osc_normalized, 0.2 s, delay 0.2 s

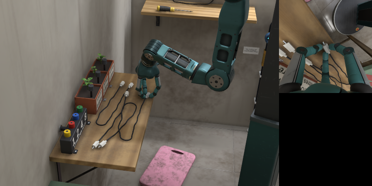R 398 -23 16, 0 3 -100, -70 71 2, 20, tips 0 -19 153, 17 10 153, -14 8 153. Base. Camera -303 1299 955, 41 -74 -53, -87 -49 2

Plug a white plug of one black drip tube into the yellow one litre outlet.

[0.000, 0.000, 0.000, 0.000, 0.000, 0.000, 0.72, 0.000, 0.156, -0.112, -0.181, -0.106, -0.186, 0.175, -0.099, -0.185, 0.000, 0.000, 0.000]
